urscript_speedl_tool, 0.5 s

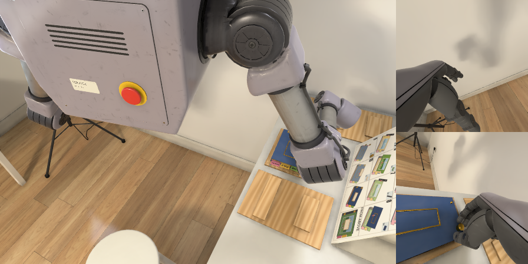R 367 837 751, 1 100 -1, -33 1 95, 20, tips 15 29 124, 22 64 125, 5 64 125, -11 40 66, -27 38 60. L -373 726 1042, 0 100 0, -29 0 -96, 96, tips 15 12 123, 26 -105 124, 5 -106 125, -16 -106 122, -40 -102 103. Base. Camera 1619, -4 73 69, 100 5 0

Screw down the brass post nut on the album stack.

speedl(in_tool([-0.004, -0.001, -0.001, -0.01, 0.00, -1.91]), a=5) # right
rq_move(201) # right
set_thumb([0.000, 0.000, 0.000]) # right
set_index([0.000, 0.000, 0.000]) # right
set_middle([0.000, 0.000, 0.000]) # right
set_ring([0.000, 0.000, 0.000]) # right
set_little([0.000, 0.000, 0.000]) # right
speedl(in_tool([0.000, 0.000, 0.000, 0.00, 0.00, 0.00]), a=5) # left
rq_move(0) # left
set_thumb([0.000, 0.000, 0.000]) # left
set_index([0.000, 0.000, 0.000]) # left
set_middle([0.000, 0.000, 0.000]) # left
set_ring([0.000, 0.000, 0.000]) # left
set_little([0.000, 0.000, 0.000]) # left
set_base([0.000, 0.000, 0.000])
